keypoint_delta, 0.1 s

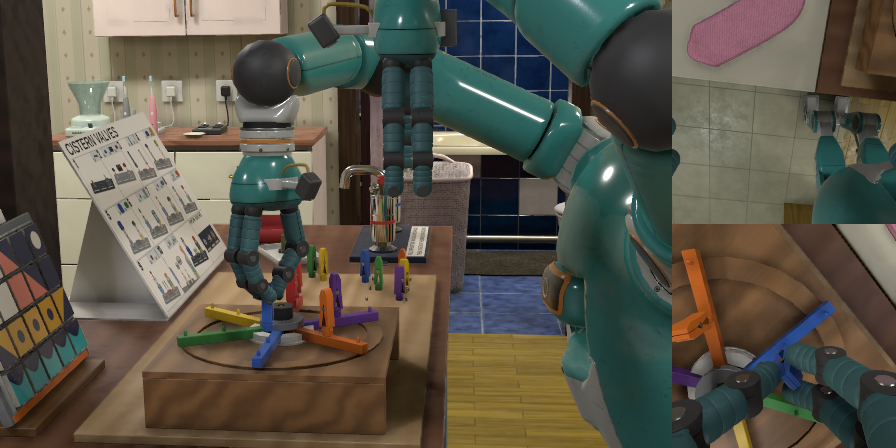R -79 310 1150, -1 100 -9, -72 -7 -69, 1, tips 0 -10 145, 12 9 147, -12 6 146. L 60 142 925, 0 100 0, 5 0 100, 126, tips 0 75 145, 12 -74 147, -12 -74 147. Base. Camera 466, 0 20 98, 100 2 0

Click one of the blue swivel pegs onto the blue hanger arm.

R500502501497500495503501501t500513494i500485493m500494497 L500500500 B500500500
